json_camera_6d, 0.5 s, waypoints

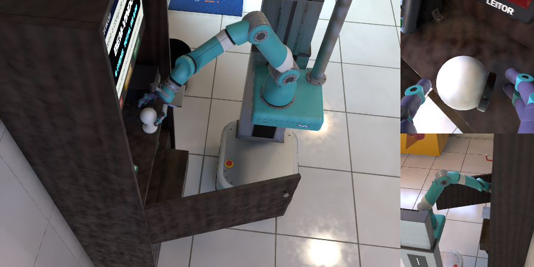R -185 -72 1532, -63 73 27, -59 -67 45, 85, tips 0 -50 122, 10 50 123, -10 50 123. Camera 2234, 2 -56 -83
{"arm": {"position": [-0.185, -0.072, 1.532], "rotation": [-0.511, -0.123, -0.851, -0.588, -0.672, 0.450], "gripper": 0.085, "thumb": [0.000, -0.050, 0.122], "index": [0.010, 0.050, 0.123], "middle": [-0.010, 0.050, 0.123]}}

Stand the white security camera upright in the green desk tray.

{"arm": {"position": [-0.191, -0.065, 1.535], "rotation": [-0.509, -0.126, -0.852, -0.587, -0.673, 0.450], "gripper": 0.071, "thumb": [0.000, -0.044, 0.122], "index": [0.010, 0.041, 0.123], "middle": [-0.010, 0.041, 0.123]}}
